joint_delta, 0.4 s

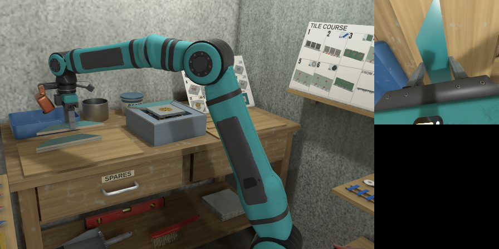R joints -32 21 80 0 79 -58, 743 425 91, 0 0 -100, -100 0 0, 59. Camera -466 682 517, 79 -51 -34, -53 -85 3

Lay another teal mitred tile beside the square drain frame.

R561441543503517721489
